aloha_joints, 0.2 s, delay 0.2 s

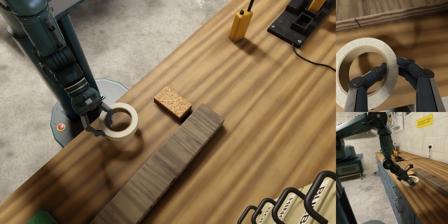R joints 93 -96 61 120 12 -44 91, 456 -154 940, 67 -11 -73, -17 -99 0, 10, tips 0 -12 120, 10 12 122, -10 13 122. Torso joints 833. Camera 771 -270 1595, -29 37 -88, 76 65 2
[1.626, -1.675, 1.071, 2.093, 0.209, -0.774, 1.583, 0.10, 0.000, -0.012, 0.120, 0.010, 0.012, 0.122, -0.010, 0.013, 0.122, 0.833]

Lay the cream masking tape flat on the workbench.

[1.628, -1.676, 1.047, 2.108, 0.210, -0.765, 1.582, 0.00, 0.000, 0.007, 0.110, 0.010, -0.003, 0.115, -0.010, -0.003, 0.115, 0.833]
